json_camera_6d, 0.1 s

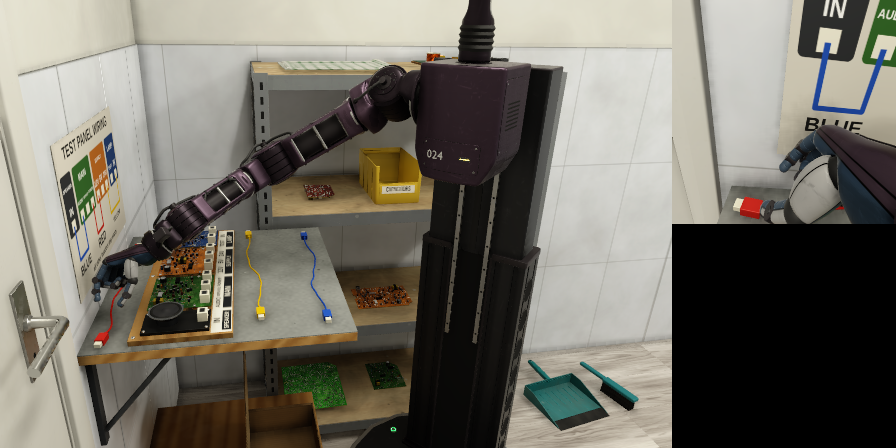R -429 141 971, -21 95 -23, -98 -19 8, 21, tips 12 17 105, 13 63 105, 5 37 62, -8 34 55, -18 33 50. Base. Camera 1434, 2 -93 -37
{"arm": {"position": [-0.429, 0.141, 0.971], "rotation": [-0.036, -0.242, -0.970, -0.978, -0.192, 0.085], "gripper": 0.021, "thumb": [0.012, 0.017, 0.105], "index": [0.013, 0.063, 0.105], "middle": [0.005, 0.037, 0.062], "ring": [-0.008, 0.034, 0.055], "little": [-0.018, 0.033, 0.050]}, "base": [0.000, 0.000, 0.000]}

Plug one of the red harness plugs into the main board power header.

{"arm": {"position": [-0.411, 0.107, 0.961], "rotation": [-0.035, -0.243, -0.969, -0.978, -0.190, 0.084], "gripper": 0.021, "thumb": [0.013, 0.016, 0.105], "index": [0.013, 0.063, 0.105], "middle": [0.005, 0.037, 0.062], "ring": [-0.008, 0.034, 0.055], "little": [-0.018, 0.033, 0.049]}, "base": [0.000, 0.000, 0.000]}
